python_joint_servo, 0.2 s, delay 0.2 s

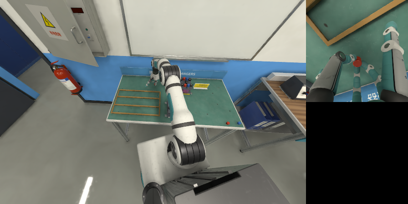R joints 6 66 55 0 59 6, 767 -72 46, 1 0 -100, 98 -21 1, 16, tips 0 -15 145, 100 -32 140, 9 14 146, -10 13 146, -96 -31 142. Torso joints 692. Base. Camera 14 167 828, 55 -16 -82, -27 -96 0
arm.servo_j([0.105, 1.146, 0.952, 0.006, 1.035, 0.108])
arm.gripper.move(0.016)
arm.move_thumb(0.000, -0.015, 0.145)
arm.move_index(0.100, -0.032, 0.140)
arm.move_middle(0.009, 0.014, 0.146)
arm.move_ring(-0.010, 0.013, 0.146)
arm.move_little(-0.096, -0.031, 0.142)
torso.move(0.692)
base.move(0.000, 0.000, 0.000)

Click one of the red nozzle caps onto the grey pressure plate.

arm.servo_j([0.111, 1.038, 1.098, 0.005, 0.999, 0.115])
arm.gripper.move(0.001)
arm.move_thumb(0.000, 0.011, 0.126)
arm.move_middle(-0.005, -0.008, 0.129)
arm.move_ring(0.006, -0.007, 0.129)
arm.move_little(-0.090, -0.030, 0.145)
